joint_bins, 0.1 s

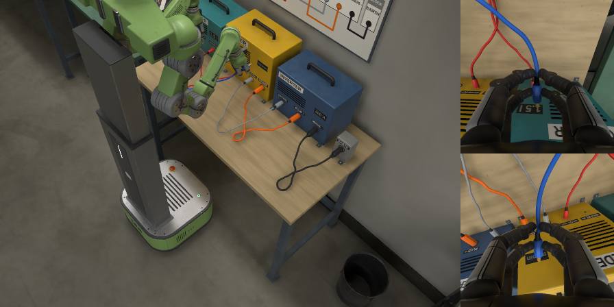R joints -11 -34 66 98 125 142 60, 447 -126 1050, 35 7 -93, 22 96 15, 3, tips 19 -9 147, 18 10 147, -18 14 145, -18 -12 146. L joints 5 -27 87 57 115 156 18, 461 226 1026, 2 -3 -100, 1 100 -3, 2, tips 18 8 148, 18 -10 146, -18 -13 146, -18 13 146. Torso joints 791. Base. Camera -553 -1129 2337, 40 43 -81, 74 -67 1

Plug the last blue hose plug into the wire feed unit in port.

115 129 117 135 133 118 140 0 128 128 128 128 128 128 128 128 128 128 128 128 136 132 115 133 136 118 128 0 128 128 128 128 128 128 128 128 128 128 128 128 128 128 128 128
